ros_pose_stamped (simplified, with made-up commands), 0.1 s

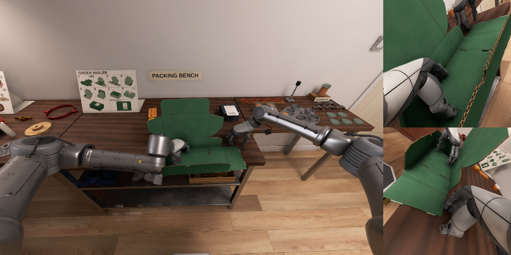R 663 -278 799, -1 -7 -100, 18 98 -7, 43, tips 14 21 134, 25 81 135, 7 80 135, -11 81 131. L 573 42 798, 1 0 -100, -87 50 -1, 87, tips 10 1 134, 25 -101 136, 7 -102 135, -11 -102 131. Base. Camera 137 -4 1388, 75 -2 -66, -3 -100 0
right_pose: {position: {x: 0.6627, y: -0.2784, z: 0.7986}, orientation: {x: -0.089, y: -0.995, z: 0.034, w: 0.004}}
right_gripper: {position: 0.0429}
right_thumb: {thumb_x: 0.0138, thumb_y: 0.0214, thumb_z: 0.1339}
right_index: {index_x: 0.0247, index_y: 0.0806, index_z: 0.1352}
right_middle: {middle_x: 0.0066, middle_y: 0.0805, middle_z: 0.1350}
right_ring: {ring_x: -0.0109, ring_y: 0.0805, ring_z: 0.1315}
left_pose: {position: {x: 0.5735, y: 0.0419, z: 0.7975}, orientation: {x: -0.502, y: 0.865, z: -0.005, w: 0.005}}
left_gripper: {position: 0.0865}
left_thumb: {thumb_x: 0.0101, thumb_y: 0.0012, thumb_z: 0.1337}
left_index: {index_x: 0.0247, index_y: -0.1014, index_z: 0.1355}
left_middle: {middle_x: 0.0065, middle_y: -0.1017, middle_z: 0.1349}
left_ring: {ring_x: -0.0111, ring_y: -0.1020, ring_z: 0.1312}
base: {forward: 0.0000, left: 0.0000, turn_left: 0.000}

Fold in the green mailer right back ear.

right_pose: {position: {x: 0.6761, y: -0.2766, z: 0.8113}, orientation: {x: -0.089, y: -0.996, z: 0.016, w: 0.003}}
right_gripper: {position: 0.0428}
right_thumb: {thumb_x: 0.0133, thumb_y: 0.0217, thumb_z: 0.1341}
right_index: {index_x: 0.0243, index_y: 0.0808, index_z: 0.1352}
right_middle: {middle_x: 0.0066, middle_y: 0.0808, middle_z: 0.1351}
right_ring: {ring_x: -0.0109, ring_y: 0.0811, ring_z: 0.1314}
left_pose: {position: {x: 0.5732, y: 0.0441, z: 0.7877}, orientation: {x: -0.500, y: 0.866, z: -0.003, w: 0.002}}
left_gripper: {position: 0.0836}
left_thumb: {thumb_x: 0.0112, thumb_y: -0.0028, thumb_z: 0.1343}
left_index: {index_x: 0.0247, index_y: -0.1015, index_z: 0.1355}
left_middle: {middle_x: 0.0073, middle_y: -0.1031, middle_z: 0.1357}
left_ring: {ring_x: -0.0113, ring_y: -0.1027, ring_z: 0.1311}
